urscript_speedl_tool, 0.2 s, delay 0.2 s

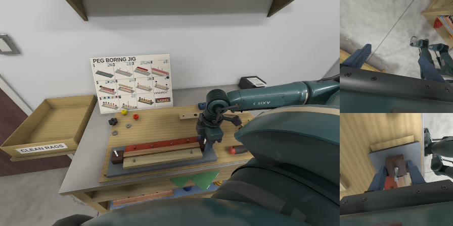R 142 446 314, 0 100 0, 16 0 -99, 48. L -558 218 -189, 0 100 0, 81 0 59, 110. Base. Head -36 42. Camera 506, 0 67 74, 100 0 0

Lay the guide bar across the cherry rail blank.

speedl(in_tool([0.039, -0.053, -0.128, 0.00, 0.00, 0.00]), a=5) # right
rq_move(143) # right
speedl(in_tool([0.000, 0.000, 0.000, 0.00, 0.00, 0.00]), a=5) # left
rq_move(0) # left
set_base([0.000, 0.000, 0.00])
set_head([0.00, 0.00])
